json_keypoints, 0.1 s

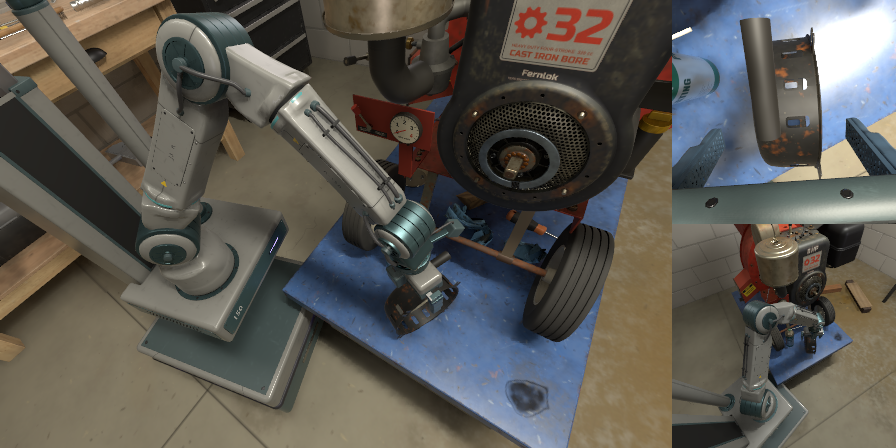R 560 76 181, 11 12 -99, 74 -67 0, 110. Base. Camera 580 -220 775, -31 54 -78, 94 32 -15
{"arm": {"points": [547.1, 62.3, 299.0, 512.2, 120.2, 180.5, 608.4, 32.8, 180.8]}, "base": [0.0, 0.0, 0.000]}

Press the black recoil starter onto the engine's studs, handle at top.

{"arm": {"points": [549.0, 64.9, 275.7, 515.7, 122.4, 156.5, 611.0, 34.0, 158.1]}}
